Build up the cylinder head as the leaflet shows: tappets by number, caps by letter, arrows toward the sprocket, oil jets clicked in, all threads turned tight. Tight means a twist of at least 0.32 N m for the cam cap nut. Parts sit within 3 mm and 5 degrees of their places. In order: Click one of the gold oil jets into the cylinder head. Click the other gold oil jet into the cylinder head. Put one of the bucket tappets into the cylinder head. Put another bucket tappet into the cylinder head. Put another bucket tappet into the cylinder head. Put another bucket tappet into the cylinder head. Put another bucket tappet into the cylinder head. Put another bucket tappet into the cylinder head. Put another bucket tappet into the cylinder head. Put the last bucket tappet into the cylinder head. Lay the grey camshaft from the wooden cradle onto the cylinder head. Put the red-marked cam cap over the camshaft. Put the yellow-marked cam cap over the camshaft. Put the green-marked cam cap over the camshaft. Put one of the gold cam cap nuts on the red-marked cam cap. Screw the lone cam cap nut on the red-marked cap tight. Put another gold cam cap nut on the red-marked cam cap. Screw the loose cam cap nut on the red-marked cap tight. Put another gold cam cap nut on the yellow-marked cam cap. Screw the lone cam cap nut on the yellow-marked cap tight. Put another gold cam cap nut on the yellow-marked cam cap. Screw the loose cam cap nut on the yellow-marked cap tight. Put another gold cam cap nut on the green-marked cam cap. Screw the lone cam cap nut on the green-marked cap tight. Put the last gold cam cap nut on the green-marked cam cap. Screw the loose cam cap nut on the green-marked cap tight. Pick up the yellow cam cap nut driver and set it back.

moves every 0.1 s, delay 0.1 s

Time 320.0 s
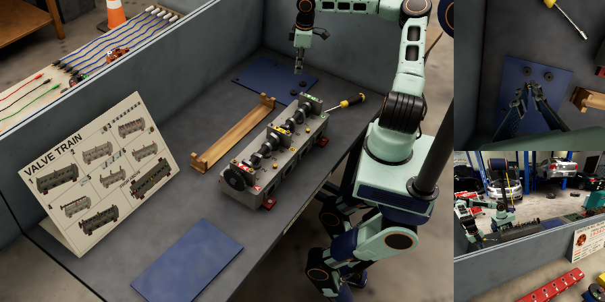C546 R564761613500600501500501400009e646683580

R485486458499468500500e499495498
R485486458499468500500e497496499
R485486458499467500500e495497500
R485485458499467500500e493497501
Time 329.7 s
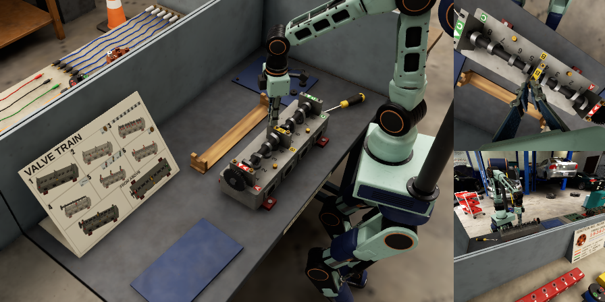C546 R534739518501600500497500400008e609628506

R496501502501555500500
R497501503501555501500
R497501503501555501500
R497501503502555501500
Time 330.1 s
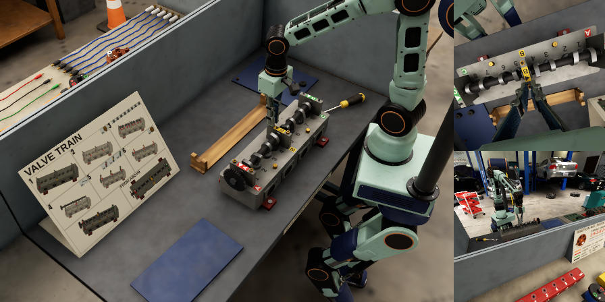C546 R533739518501600499424500435008e609628506

R497501504502555500500
R498501504501556500500
R498501504501556500500
R499501504502556500500
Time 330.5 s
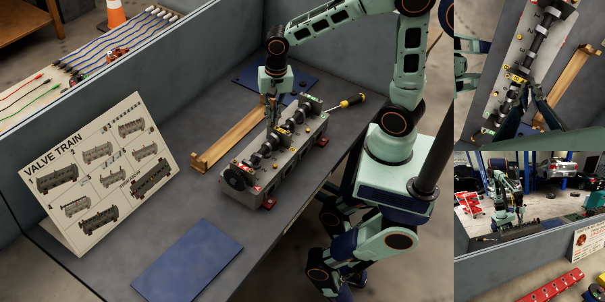C546 R533739517501600499401501513008e608628506

R499501504502556500500
R499501504502556500500
R500501503501555500500
R500500503501552500500
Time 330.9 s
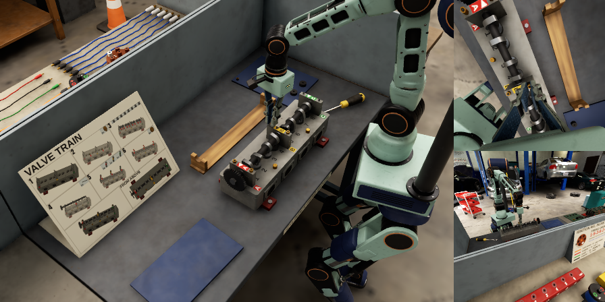C546 R533739518500600499443501582008e609628505

R500499503501533500500
R500497503
R500497502501502500500
hold
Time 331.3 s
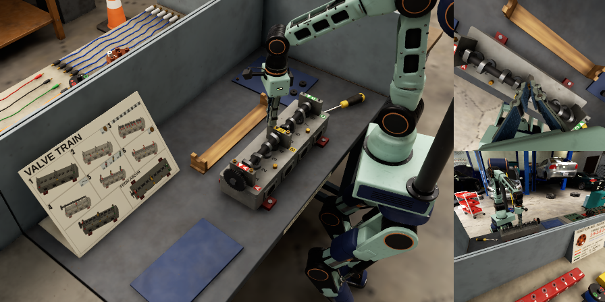C546 R532739518500600499479501598008e609628505

hold
R500502502501500500510
R501508500500498499516
R500507499500488500500e497502506
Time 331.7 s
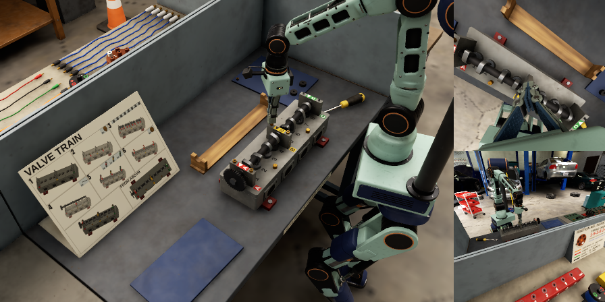C546 R533739518499600500479500598003e608628505

R500508499500476500500
R500507500499462500500
R500507500499450500500
R500507500500446500500
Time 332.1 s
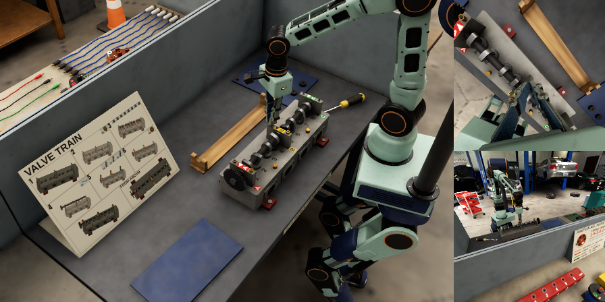C546 R532740518500600500439500579013e609628506

R500507500500445500500
R501506501499444500500
R500506501499443500500
R500506502500444500500
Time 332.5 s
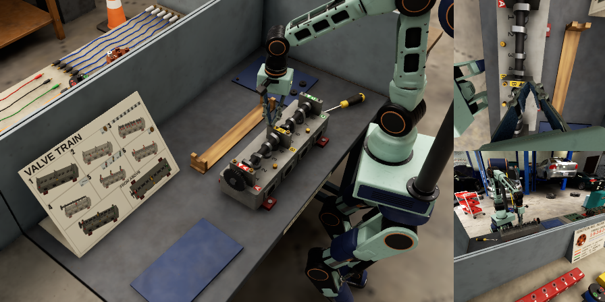C546 R532740518500600499400500508013e609628506

R500506502500445500500
R500506503500444500500
R499506503500444501500
R499506503500444501500
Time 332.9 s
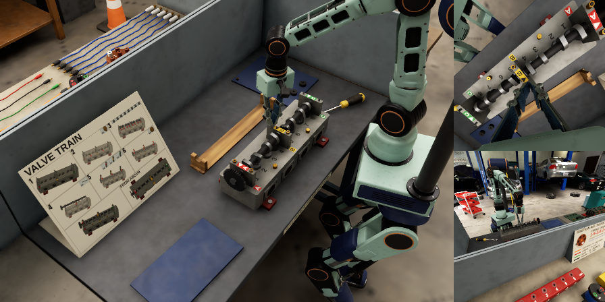C546 R533740517500600500427500431014e609628507

R498506503500444500500
R498506503500445500500
R498506503500445501500
R497506503500444501500
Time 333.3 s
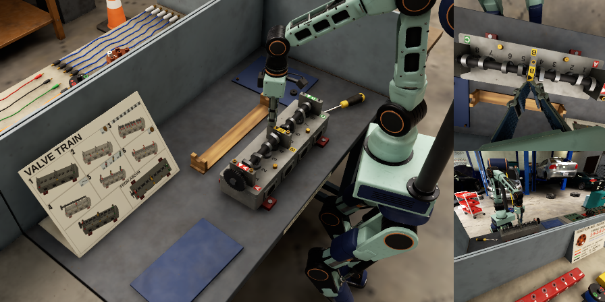C546 R533740518500600500502500400014e609628507

R497506502500444501500
R497506502500444501500
R497507502500444501500e498501508
R497507501500444501500
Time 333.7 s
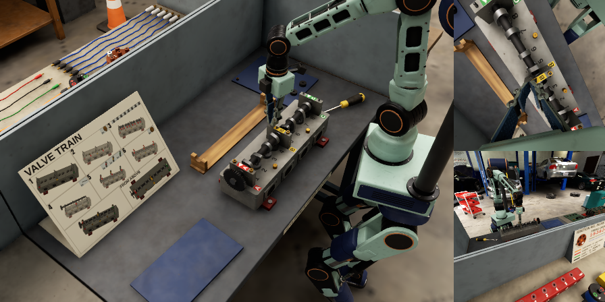C546 R533740518500600500576500435014e609628508

R497507501500445501500
R497507501500444501500
R497507500499445500500
R497507500499444500500
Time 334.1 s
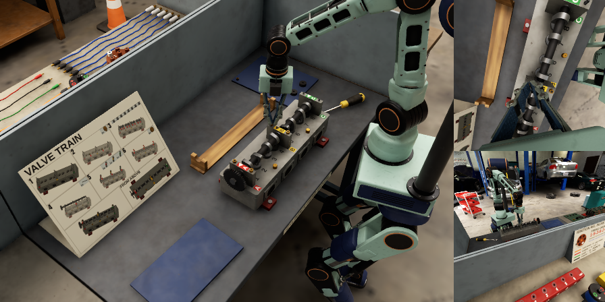C546 R533740518500600500599500513014e609628510

R498507500500448501491
R498507500500467501491
R498507500500488501491
R498507500499498501495
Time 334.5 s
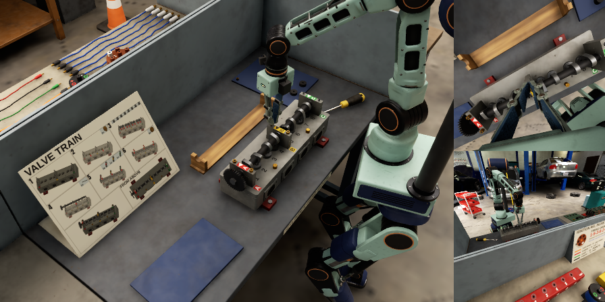C546 R533739518501600500575499566006e609628510

hold
R498507500500500500500
hold
hold
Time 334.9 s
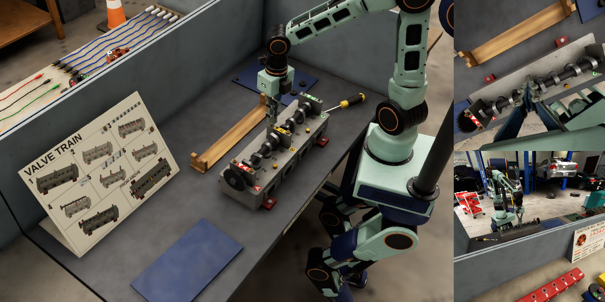C546 R533739518500600500574500567000e609628510

hold
hold
hold
hold
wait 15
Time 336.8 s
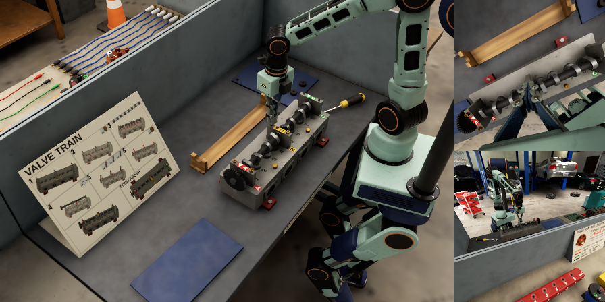C546 R533739518500600500574500567000e609628510

hold
hold
hold
hold
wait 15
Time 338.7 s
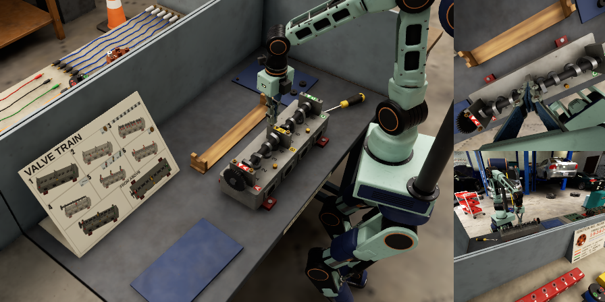C546 R533739518500600500574500567000e609628510

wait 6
R498502500
R498498500
R499497500
R501498500500500500517
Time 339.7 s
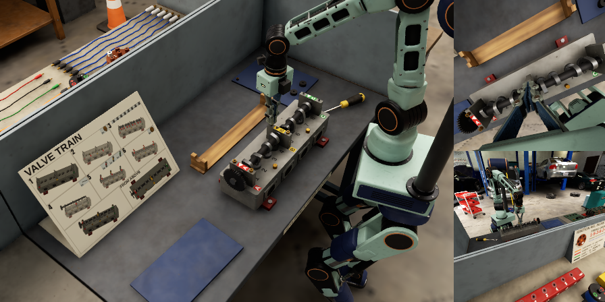C546 R532739518500600500574500567001e610628509

hold
hold
hold
hold
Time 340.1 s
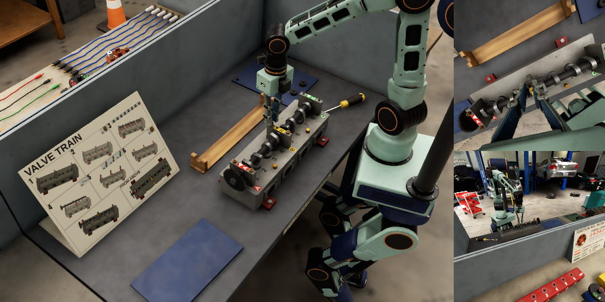C546 R532739518500600500574500567018e610628509

R500504500
R500507500
hold
hold
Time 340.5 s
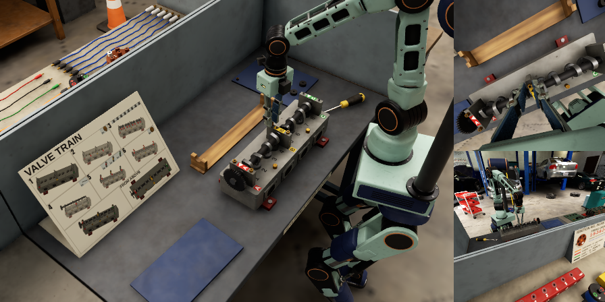C546 R533740518501600500574500567018e609629510

hold
R500500501500500501482
hold
R500500500
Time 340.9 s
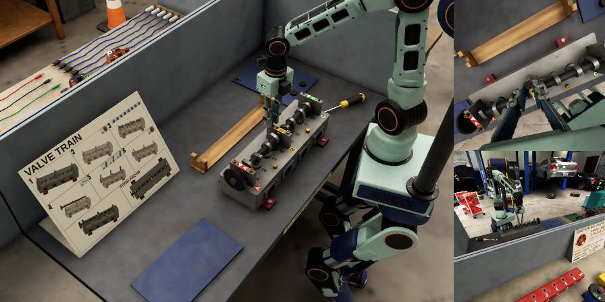C546 R533740518500600500574500567011e609628510

hold
hold
hold
R499500499500523500500
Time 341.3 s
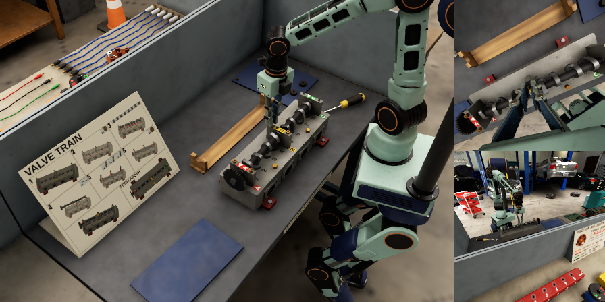C546 R533740518500600500574500567009e609628510

R499500499500546499500
R499500499500555499500
R499500499501555500500
R499500499501555500500
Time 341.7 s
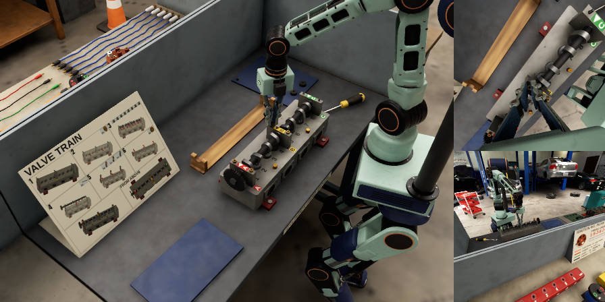C546 R533740519500600500600500507009e609628509

R498500499500555500500
R498500499500556500500
R497500499500555500500
R497500499500555500500
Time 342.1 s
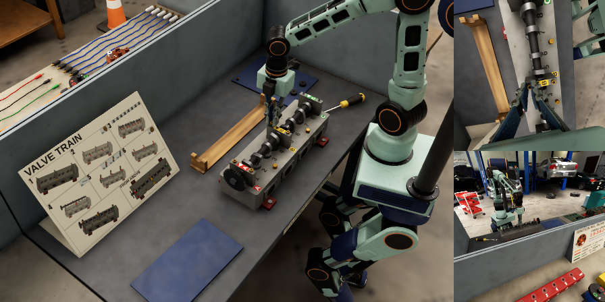C546 R533740518501600500572500431009e609628508

R496500500501555500500
R496500500501556501500
R496500501501555501500
R496500501501555501500
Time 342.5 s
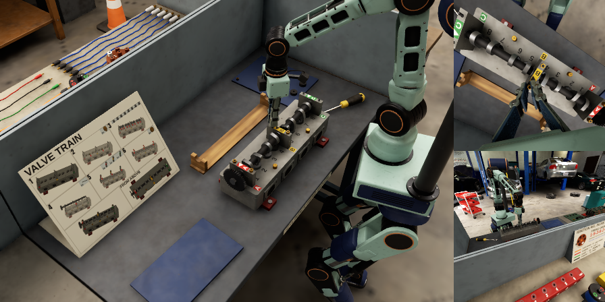C546 R534740518501600500497500400009e608628507

R496500502501555501500
R496500502501556501500
R496500502501556501500
R497500503501556501500
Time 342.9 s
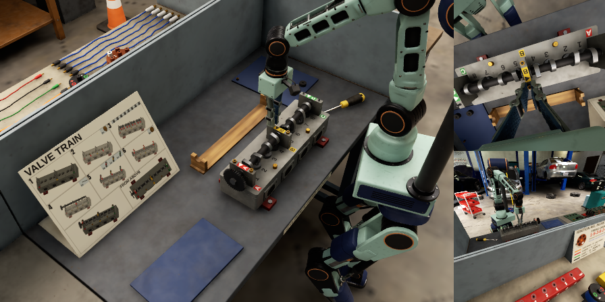C546 R533740517501600499418500443009e608628506

R497500503502556500500
R497500503502555500500
R498500503501556500500
R498500503501555501500
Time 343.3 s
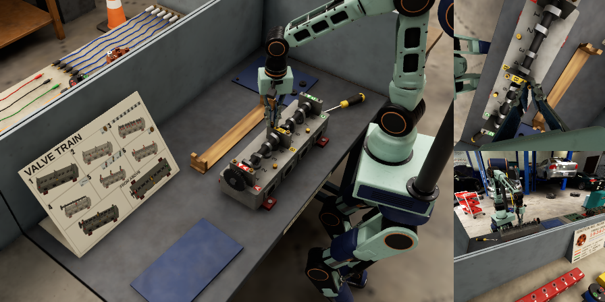C546 R533740517501600499401501513009e608628506

R499500503502556500500
R499500503502556500500
R499500503501550500510
R500500503500520500507
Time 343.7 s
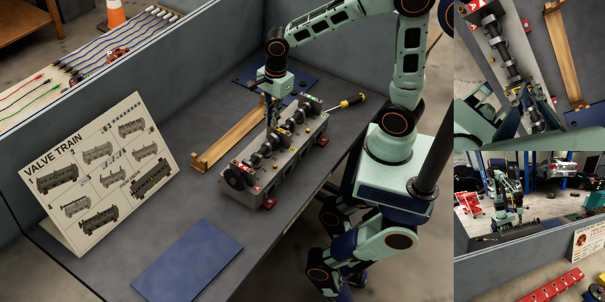C546 R532740518500600499450500587010e608628505

R500500502500487500500e501501504
R500500500500464500500
R500500500500451501500
R500500500500446501500
